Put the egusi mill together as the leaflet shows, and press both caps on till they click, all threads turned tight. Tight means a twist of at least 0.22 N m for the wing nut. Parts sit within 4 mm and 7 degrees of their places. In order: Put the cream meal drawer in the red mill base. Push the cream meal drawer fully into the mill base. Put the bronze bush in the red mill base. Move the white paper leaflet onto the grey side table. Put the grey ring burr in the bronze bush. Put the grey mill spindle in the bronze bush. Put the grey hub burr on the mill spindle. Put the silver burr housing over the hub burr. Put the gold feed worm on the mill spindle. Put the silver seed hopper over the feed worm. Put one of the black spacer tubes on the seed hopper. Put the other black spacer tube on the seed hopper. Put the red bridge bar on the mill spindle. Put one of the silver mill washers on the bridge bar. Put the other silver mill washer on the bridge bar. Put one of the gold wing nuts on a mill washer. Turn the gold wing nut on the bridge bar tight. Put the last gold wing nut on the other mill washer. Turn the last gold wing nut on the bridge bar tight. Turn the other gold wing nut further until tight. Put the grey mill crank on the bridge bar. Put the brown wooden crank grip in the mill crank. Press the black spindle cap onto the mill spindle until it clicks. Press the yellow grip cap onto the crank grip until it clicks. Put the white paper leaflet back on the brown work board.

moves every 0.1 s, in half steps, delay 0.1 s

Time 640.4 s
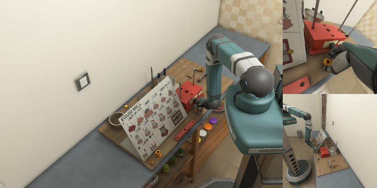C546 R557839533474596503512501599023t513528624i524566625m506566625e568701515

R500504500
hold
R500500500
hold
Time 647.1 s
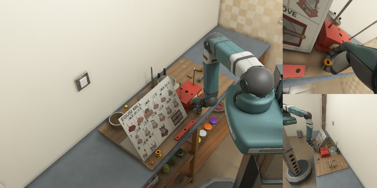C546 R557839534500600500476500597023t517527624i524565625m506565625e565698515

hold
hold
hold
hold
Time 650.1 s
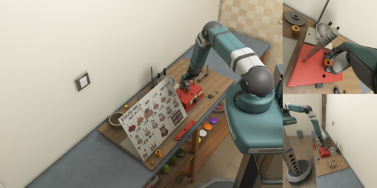C546 R543821566507598482470519593023t514527624i524565625m506566625e562683515

R499502502
hold
R499500504
R500500503504502501500
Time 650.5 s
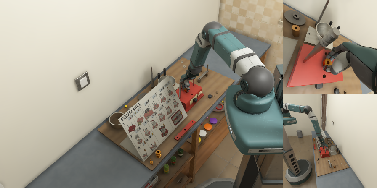C546 R543821566507598482470519593023t514527624i524564625m506566625e562684515

R501500496514502505500
R501498491520500507500
R503500492523500506500
R502502494520500507500
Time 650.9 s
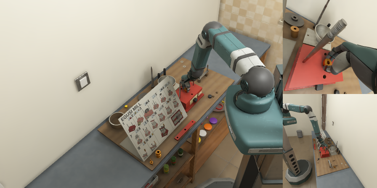C546 R543821566503600494470506595023t514527624i524564625m506566625e562683515

R502502494514502505500
R502504494509500504500
R501508496
R500508497
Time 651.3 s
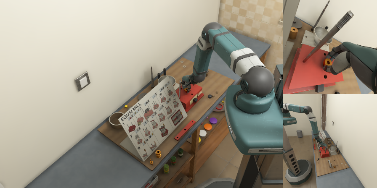C546 R543821565500600502470498595023t513527624i524564624m506566625e562684515

R500510497
hold
R500510497
hold
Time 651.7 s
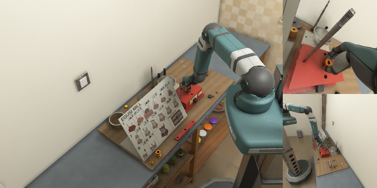C546 R543822565500600502470498595023t513527624i524564624m506566625e562685515

hold
R500504497
R500500497498500499500
R500500497
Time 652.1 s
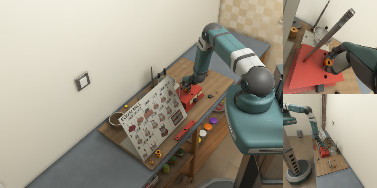C546 R543821565500600502470498595023t513527624i524564624m506566625e562685515

hold
hold
R501502498
hold
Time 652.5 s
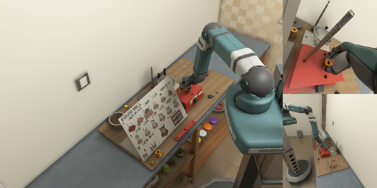C546 R543821565501600502470498595023t513527624i524564624m506566625e562684515

hold
hold
R498498499496496495500
R497494498492486487500
R496490499488478482500
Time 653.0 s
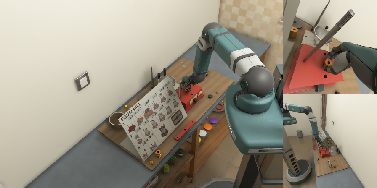C546 R543821565503600500468500595023t513527624i524564624m506566625e562683515

R496492502483482483500
R497498505476492488500
R497504505482498495500
R498506503492500497500
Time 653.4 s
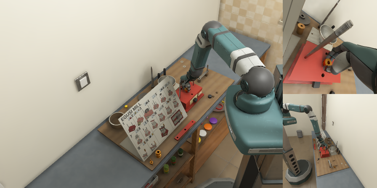C546 R543820565514598488459517590023t513527624i524564624m506566625e561683514

hold
R499502502
R498500503500500500500
R498500503
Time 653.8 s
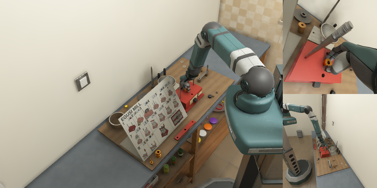C546 R543821566514598486459519589023t513527624i524564624m506566625e561684514

R499500502506500502500
R501500496515500506500
R501500491521500508500
R501500491521500508500
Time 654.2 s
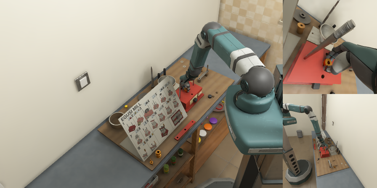C546 R543821566512599493459511591023t513527624i524564624m506566625e561683514

R503502492518500505500
R502504494514500505500
R501506496508500503500
R501508496
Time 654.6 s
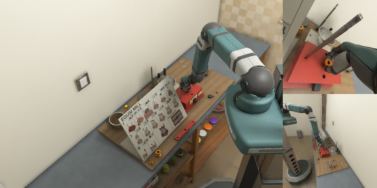C546 R543821565508600505459498591023t513527624i524564624m506566625e561684514

R501510498
R501512498
hold
hold
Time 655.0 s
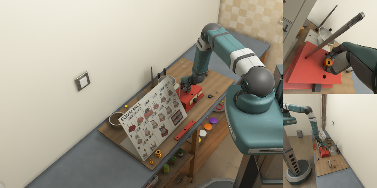C546 R543822565508600506459497591023t513527624i524564624m506566625e561685514

R500506497
R500502497
hold
R501502498
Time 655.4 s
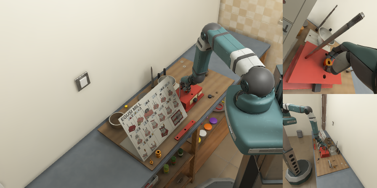C546 R543821565508600506459498591023t513527624i524564624m506566625e561685514

hold
hold
hold
hold
hold
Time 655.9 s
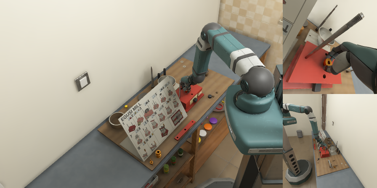C546 R543821565508600506459498591023t513527624i524564624m506566625e561684514

R501500498496500499500
R502496501489498495500
R500492503483496493500
R498494506479498492500
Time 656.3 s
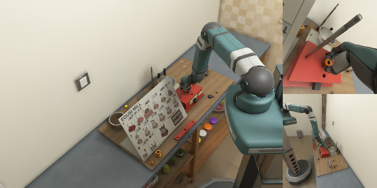C546 R543821565511599499458505591023t513527624i524564624m506566625e561683514

R498500506477500491500
R497504505485500494500
R499506502494500498500
hold
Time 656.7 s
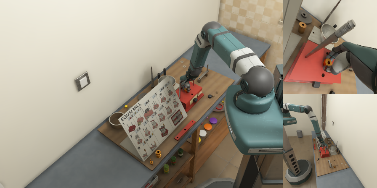C546 R543821565514598488458517589023t513527624i524564624m506566625e561683514

R499502502
R498500503
R498500503
R500500500508500503500
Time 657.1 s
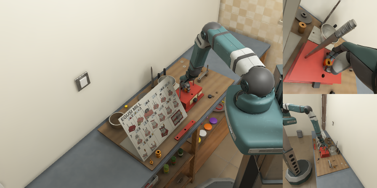C546 R543821566514598488458517589023t513527624i524564624m506566625e561684514

R501500496518500505500
R503502492523500506500
R503502492520500507500
R503504492517500504500
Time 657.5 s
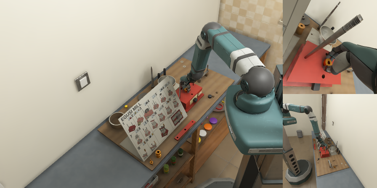C546 R543821565510599503458501591023t513527624i524564624m506566625e561684514

R502504494514500505500
R502506494
R501510496
R501512498
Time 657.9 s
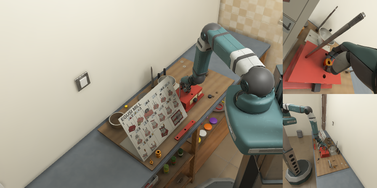C546 R543822565508599508458496591023t513527624i524564624m506566625e561685514

R501514498
hold
R502512497
hold
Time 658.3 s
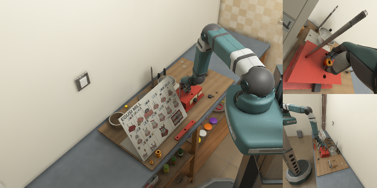C546 R543822565508599508458496591023t513527624i524564624m506566625e561686515

hold
Rt505518495i499492497m500490496
Rt501504499i499497499m500496498
Rt499496501i500501500m500501500
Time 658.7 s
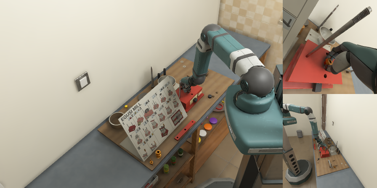C546 R543823565508599508458496591020t514530623i524564624m506567626e561686515

Rt499494500i500503500m500503500
Rt499492500i500505500m500504500
Rt500487501i500511501m500509500
Rt501486501
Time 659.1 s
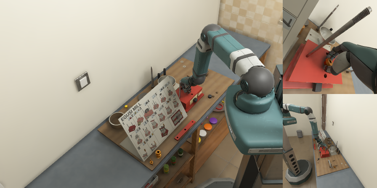C546 R543823565508599508458496591036t513523624i524573625m506574626e561686515

Rt502487501i500506501m500504500
R500504497t503489500
hold
Rt503495501
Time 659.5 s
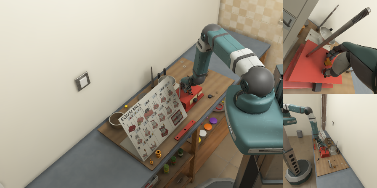C546 R543823565508599508458496591048t514514624i524576626m506577626e561686515

hold
Rt503499501
hold
Rt502500501
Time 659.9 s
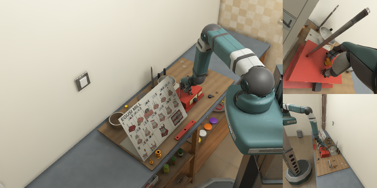C546 R543823565508599508458497591048t515513624i524576626m506577626e561686515

Rt502501501
hold
Rt502501500
Rt502502500
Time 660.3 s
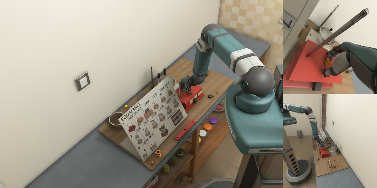C546 R543823564508599507458497591047t515515625i524576626m506577626e561686514

hold
Rt502502500
Rt502502500
Rt502503499
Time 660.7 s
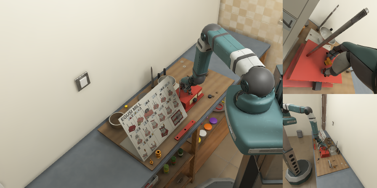C546 R543823564508599507458497591046t515516625i524576626m506577626e561686514

hold
hold
hold
Rt502503500
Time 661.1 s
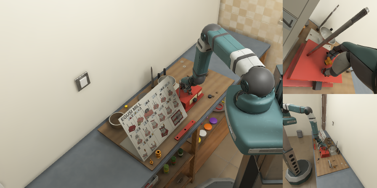C546 R543823564508599507458497591045t515516624i524576626m506577626e561686514

R499502502m501500499
R499486502
R499468502
R500450500t499500500
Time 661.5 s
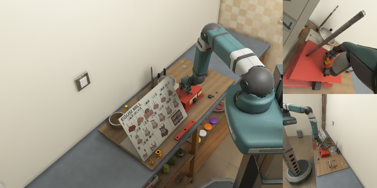C546 R543820565508599508458497591043t517519624i524576626m507576625e561683514

R501446498t498499500
R500454500
R500470500
R500484500
